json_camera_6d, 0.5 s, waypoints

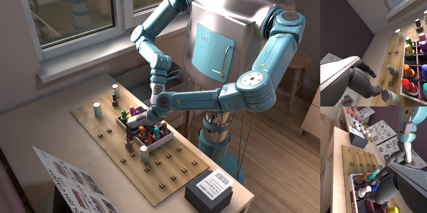R -8 39 1228, -3 78 62, -19 61 -77, 14, tips 15 26 125, 15 67 126, 7 43 66. L -84 118 1098, -6 76 65, 100 5 2, 16, tips 15 -25 124, 15 -70 126, 6 -43 73. Base. Camera 922, 1 -76 -64
{"right": {"position": [-0.008, 0.039, 1.228], "rotation": [0.982, 0.139, -0.127, -0.186, 0.607, -0.773], "gripper": 0.014, "thumb": [0.015, 0.026, 0.125], "index": [0.015, 0.067, 0.126], "middle": [0.007, 0.043, 0.066]}, "left": {"position": [-0.084, 0.118, 1.098], "rotation": [0.017, -0.647, 0.763, 0.998, 0.054, 0.024], "gripper": 0.016, "thumb": [0.015, -0.025, 0.124], "index": [0.015, -0.070, 0.126], "middle": [0.006, -0.043, 0.073]}, "base": [0.000, 0.000, 0.000]}

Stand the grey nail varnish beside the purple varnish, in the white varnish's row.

{"right": {"position": [-0.084, -0.015, 1.264], "rotation": [0.974, 0.159, -0.161, -0.225, 0.601, -0.767], "gripper": 0.016, "thumb": [0.015, 0.024, 0.125], "index": [0.015, 0.069, 0.125], "middle": [0.007, 0.043, 0.074]}, "left": {"position": [-0.127, 0.092, 1.145], "rotation": [0.016, -0.646, 0.763, 0.998, 0.054, 0.025], "gripper": 0.016, "thumb": [0.015, -0.025, 0.124], "index": [0.015, -0.070, 0.126], "middle": [0.006, -0.043, 0.074]}, "base": [0.000, 0.000, 0.000]}
